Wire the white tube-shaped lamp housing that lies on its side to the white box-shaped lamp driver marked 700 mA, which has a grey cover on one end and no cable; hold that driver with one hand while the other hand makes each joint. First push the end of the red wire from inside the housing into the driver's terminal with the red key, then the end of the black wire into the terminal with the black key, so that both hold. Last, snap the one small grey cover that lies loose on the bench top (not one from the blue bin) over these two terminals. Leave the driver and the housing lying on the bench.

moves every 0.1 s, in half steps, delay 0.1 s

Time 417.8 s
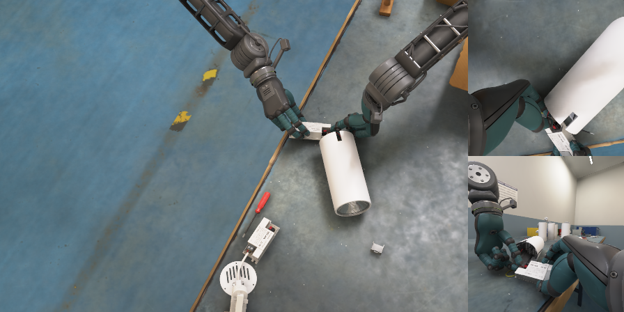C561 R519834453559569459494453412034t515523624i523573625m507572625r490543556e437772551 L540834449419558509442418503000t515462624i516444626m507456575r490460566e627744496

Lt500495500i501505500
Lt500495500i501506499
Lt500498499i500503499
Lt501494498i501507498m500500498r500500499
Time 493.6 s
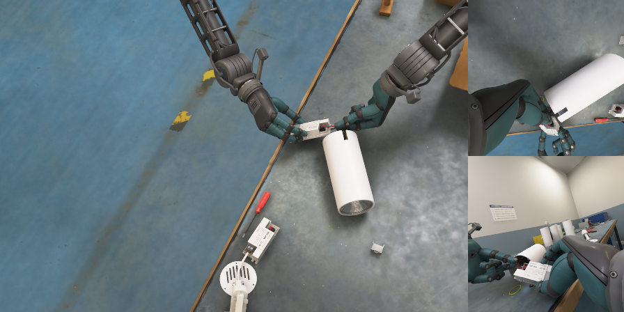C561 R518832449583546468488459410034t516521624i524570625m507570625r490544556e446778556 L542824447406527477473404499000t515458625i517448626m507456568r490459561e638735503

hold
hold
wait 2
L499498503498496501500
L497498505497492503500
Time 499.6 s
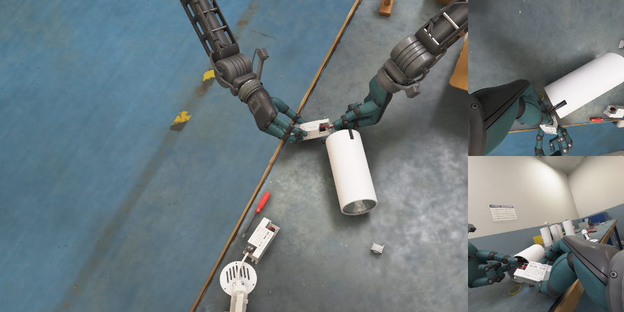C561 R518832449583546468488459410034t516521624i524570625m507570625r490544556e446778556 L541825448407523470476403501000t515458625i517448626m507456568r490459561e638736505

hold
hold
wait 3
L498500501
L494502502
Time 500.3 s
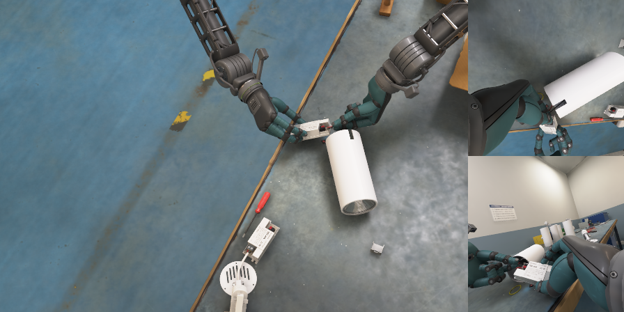C561 R518832449583546468488459410034t516521624i524570625m507570625r490544556e446778556 L540825448407523470476403501000t515458625i517448626m507456568r490459561e638737505

L492504501
L492504501
hold
hold
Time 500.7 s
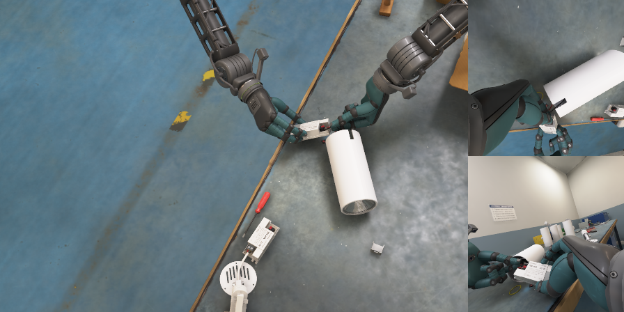C561 R518832449583546468488459410034t516521624i524570625m507570625r490544556e446778556 L539825448407523470476403501000t515458625i517448626m507456568r490459561e637738504

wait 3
L496500499
L494502500
L494500500
hold
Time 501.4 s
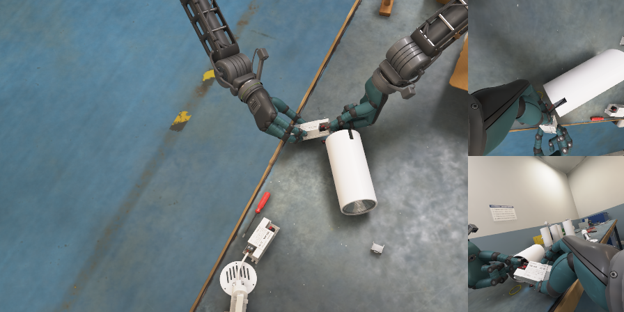C561 R518832449583546468488459410034t516521624i524570625m507570625r490544556e446778556 L538825448407523470476403501000t515458625i517448626m507456568r490459561e637739504

hold
hold
hold
hold
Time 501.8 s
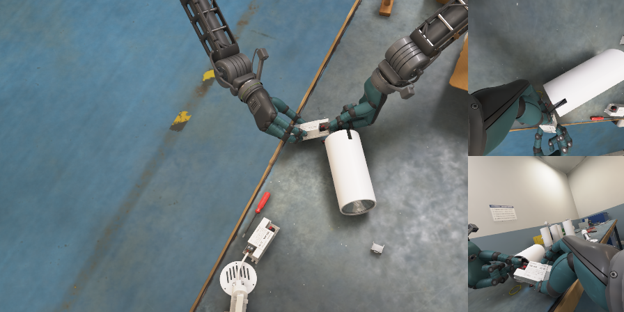C561 R518832449583546468488459410034t516521624i524570625m507570625r490544556e446778556 L538825448407523470476403501000t515458625i517448626m507456568r490459561e637739504

hold
L502500499
L504498501
L504498501
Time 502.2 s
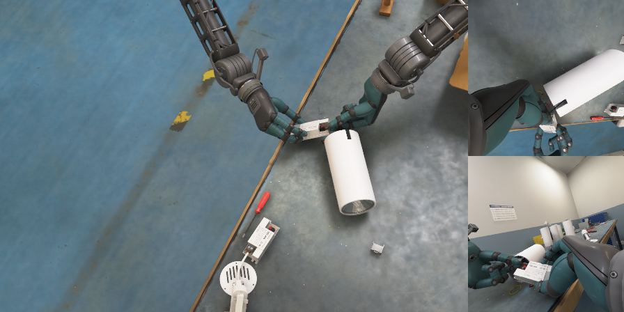C561 R518832449583546468488459410034t516521624i524570625m507570625r490544556e446778556 L538825448407523470476403500000t515458625i517448626m507456568r490459561e637738504

L503500501
hold
hold
hold
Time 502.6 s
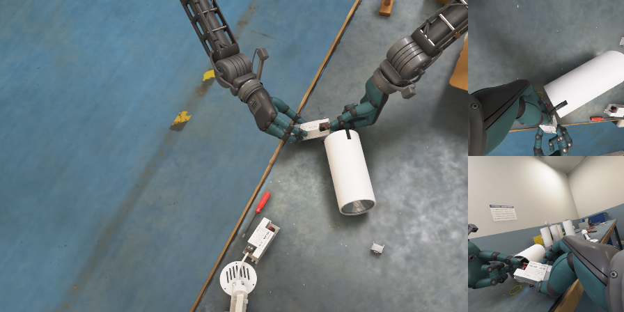C561 R518832449583546468488459410034t516521624i524570625m507570625r490544556e446778556 L539825448407523470476403501000t515458625i517448626m507456568r490459561e637738504

L504498501
L506498500
hold
hold
hold
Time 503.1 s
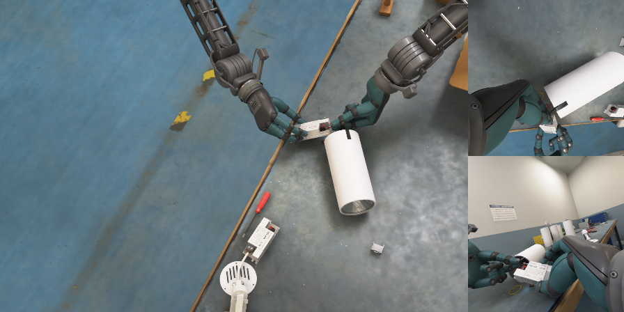C561 R518832449583546468488459410034t516521624i524570625m507570625r490544556e446778556 L539825448407523470476403501000t515458625i517448626m507456568r490459561e637738505

hold
hold
L500500500
L498500501
hold
L498500501
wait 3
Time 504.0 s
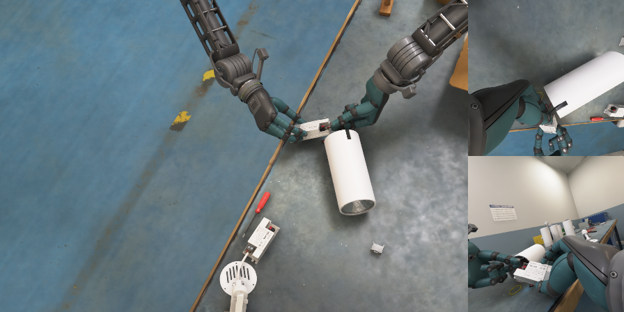C561 R518832449583546468488459410034t516521624i524570625m507570625r490544556e446778556 L539825448407523470476403500000t515458625i517448626m507456568r490459561e637738505

L500498500t500496498i501505498m500500501r500500501
L500496500t500503499i500498500m500500504r500501503
L498494501t500507499i499493500m500500506r500501505
Lt500508499i499492500
L503498501i499493500
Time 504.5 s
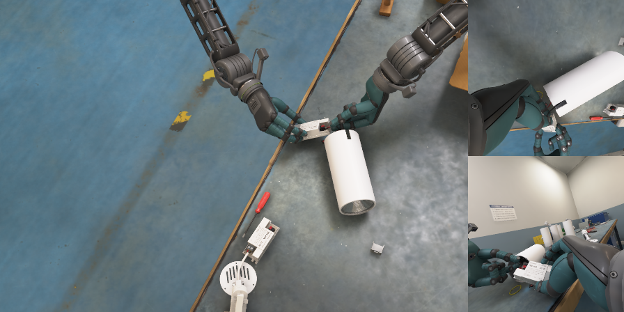C561 R518832449583546468488459410034t516521624i524570625m507570625r490544556e446778556 L539824448407523470476403501000t515462624i516444626m507456573r490460564e637738504

L509498501t500503500i499496499
L513494500
Rt503538486m499483494 L517492501i500501500
L517492501
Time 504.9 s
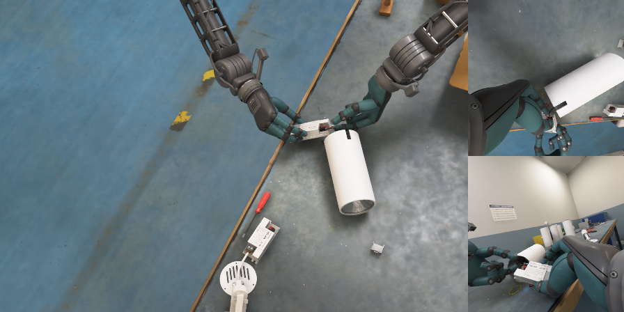C561 R518832449583546468488459410034t516521624i524570625m507570625r490544556e446778556 L541823448407523470476403501003t515466624i516439625m507456574r490460566e638736505

L513496500
hold
L500500500
hold
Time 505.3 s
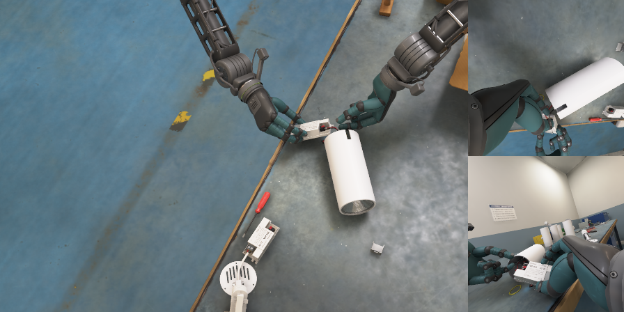C561 R518832449583546468488459410034t515521624i524570625m507570625r490544556e446778556 L543823448407523470476403500003t515466624i516440625m507456574r490460566e639734505

hold
L503510503
L506520504
hold
L503506501
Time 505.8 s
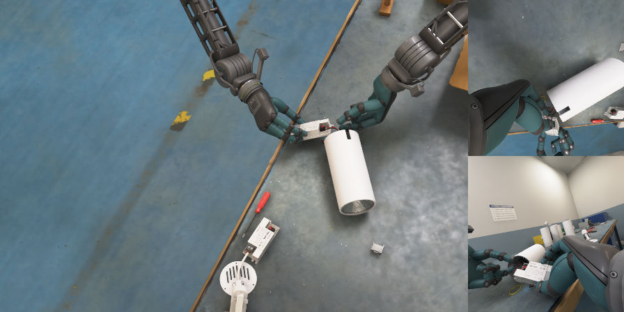C561 R518832449583546468488459410034t515521624i524570625m507570625r490544556e446778556 L543825448407523470476403501003t515466624i516440625m507456574r490460566e639735505

hold
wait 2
L499510503
L496516506
L491516505
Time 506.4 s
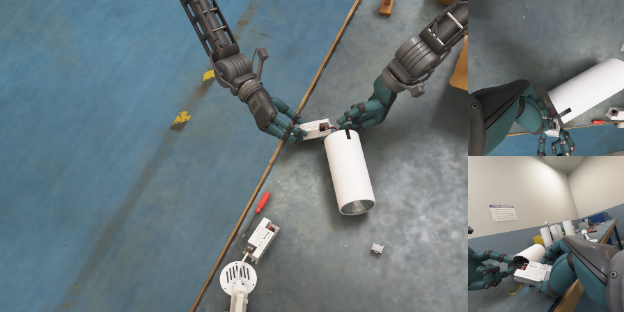C561 R518832449583546468488459410034t515521624i524570625m507570625r490544556e446778556 L543826449407523470476403501003t515466624i516440625m507456574r490460566e638736505

L488508502
L489506498e490508491
L488504496e493506492
L492502496
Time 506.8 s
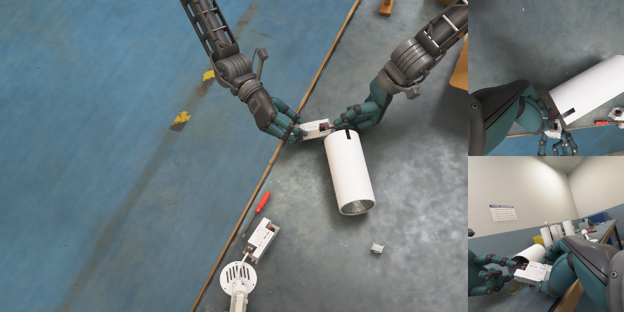C561 R518832449583546468488459410034t515521624i524570625m507570625r490544556e446778556 L541828449407523470476403500003t515466624i516440625m507456574r490460566e637738504

hold
L500500500
hold
hold
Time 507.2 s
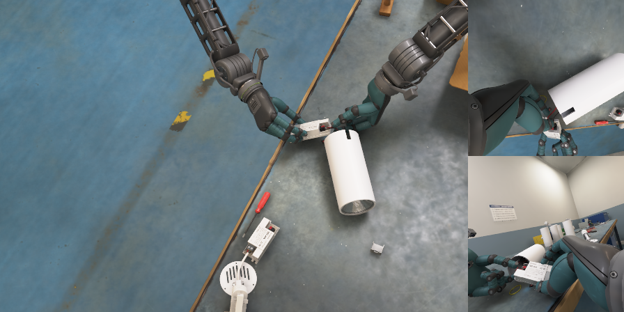C561 R518832450583546468488459410034t515521624i524570625m507570625r490544556e446778556 L540828449407523470476403500003t515466624i516440625m507456574r490460566e637738504

hold
Lt500495500i501505500
L500498500
Li501505500
L500498500t500495500i500505500
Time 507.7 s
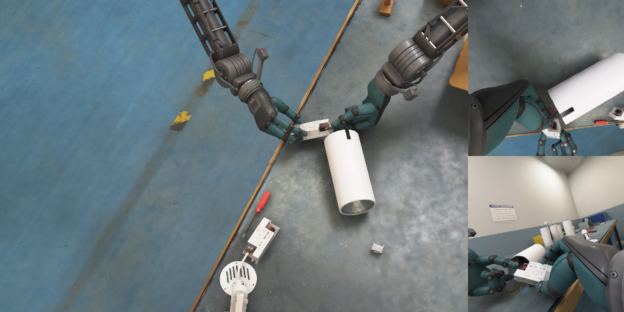C561 R518832449583546468488459410034t515521624i524570625m507570625r490544556e446778556 L540828449407523470476403501000t515463624i516444626m507456574r490460566e637738504

Rt505537486 Lt500495500i500505500
Li501506499
Lt500493499i501506498
hold
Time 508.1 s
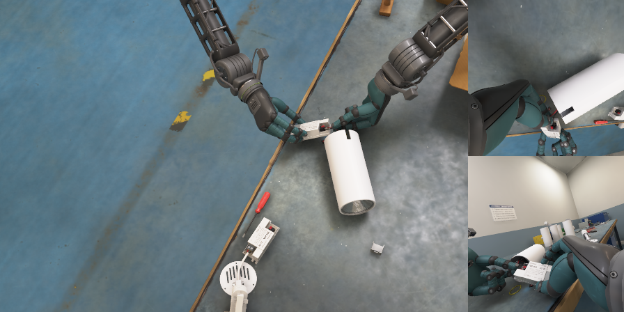C561 R518832449583546468488459410034t516521624i524570625m507570625r490544556e446778556 L540828449407523470476403501000t515460625i517448626m507456574r490460566e637738504

hold
Lt500496499i500502499
Lt500495498i501506498m500501498r500500498
Lm500500497r500500497
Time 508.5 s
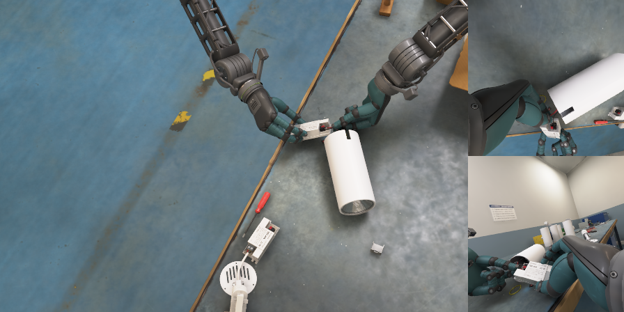C561 R518832449583546468488459410034t516521624i524570625m507570625r490544556e446778556 L540828449407523470476403500000t515457625i516447626m507456574r490460566e637738504

hold
Lm500500497r500500497
Lm500500497r500499498
L500498500499502496500
L499494498497504491500r500499499
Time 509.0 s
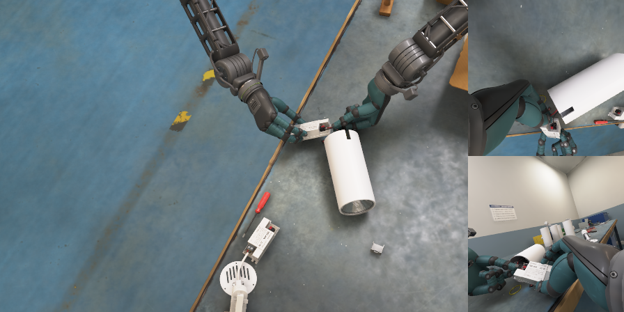C561 R518832449583546468488459410034t516521624i524570625m507570625r490544556e446778556 L540828449407523470476403501000t515458625i516448626m507456569r490459561e637738504

L501490496495506485500m500500499
L501490496494506481500
L501490496494508481500
L501492497494508481500
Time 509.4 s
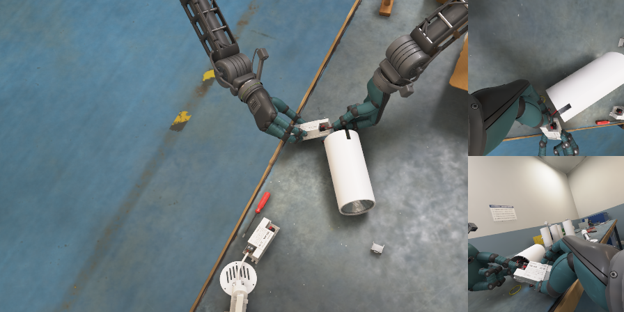C561 R518832449583546468488459410034t516521624i524570625m507570625r490544556e446778556 L541827448409532473466406505000t515458625i516448626m507456568r490459561e637738504

L501492497494508481500
L499492498494506481500
L499492498496506487500
hold
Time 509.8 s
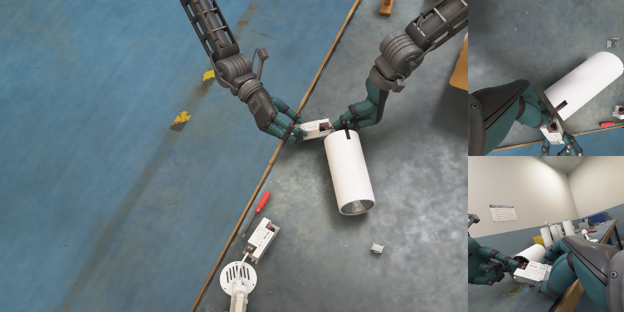C561 R518832449583546468488459410034t516521624i524570625m507570625r490544556e446778556 L541826448412541476456411511000t515458625i516448626m507456568r490459561e637738503

hold
hold
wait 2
L497500499
L494500500
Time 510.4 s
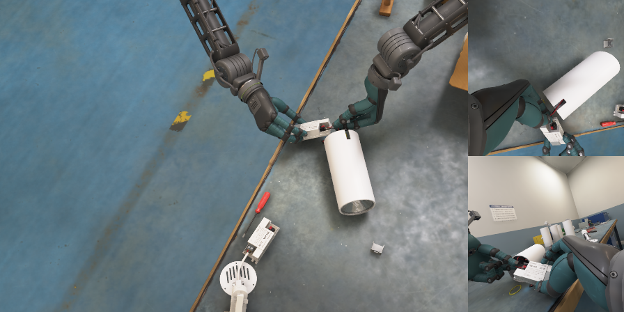C561 R518832449583546468488459410034t516521624i524570625m507570625r490544556e446778556 L541825448413543477453412512000t515458625i516448626m507456568r490459561e636738503

L492500501
L492500501
L494502500
L494502500
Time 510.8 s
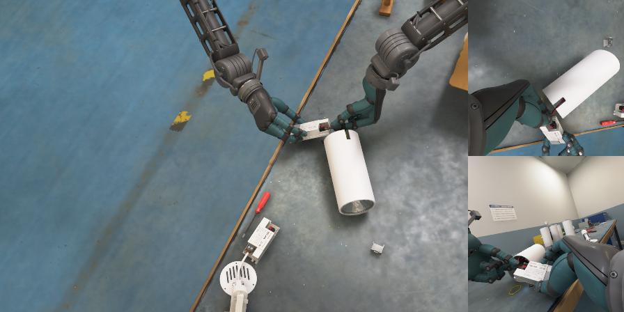C561 R518832449583546468488459410034t516521624i524570625m507570625r490544556e446778556 L539825448413543477453412512000t515458625i516448626m507456568r490459561e636739503

hold
hold
hold
hold
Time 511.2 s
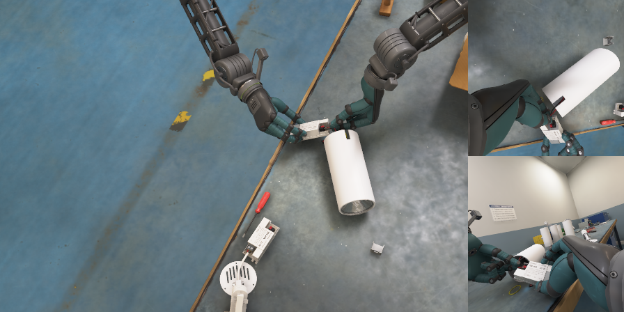C561 R518832449583546468488459410034t516521624i524570625m507570625r490544556e446778556 L539826448413543477454412512000t515458625i516448626m507456568r490459561e636739503

hold
hold
L496500499
hold
L494500500
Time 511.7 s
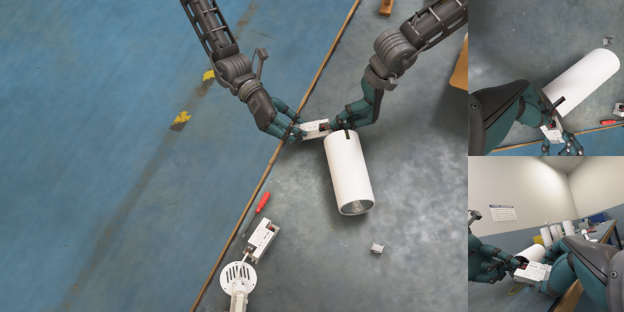C561 R518832449583546468488459410034t516521624i524570625m506570625r490544556e446778556 L538826448413543477453412512000t515458625i516448626m507456568r490459561e635739503

hold
hold
hold
hold
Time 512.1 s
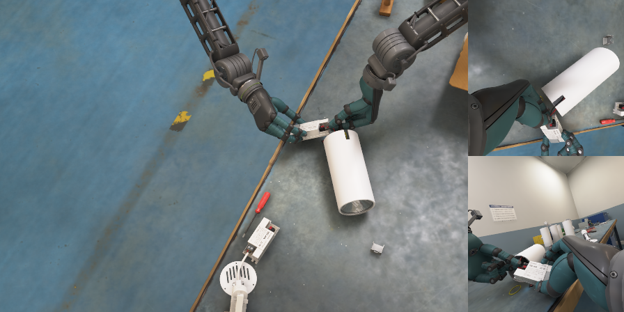C561 R518832449583546468488459410034t516521624i524570625m506570625r490544556e446778556 L538826448413543477453412512000t515458625i516448626m507456568r490459561e635740503

hold
L502498499
L508496499
L510496499
L510496499
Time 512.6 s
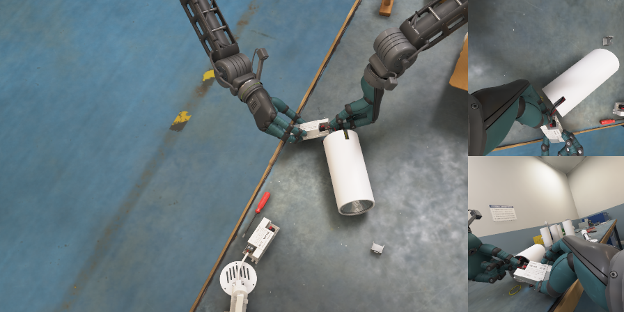C561 R518832449583546468488459410034t516521624i524570625m506570625r490544556e446778556 L539825448413543477453412512000t515458625i516448626m507456568r490459561e636738503

Rt503538486i497480494m499482493 L506496498
L502498499
L491502499
L483506499
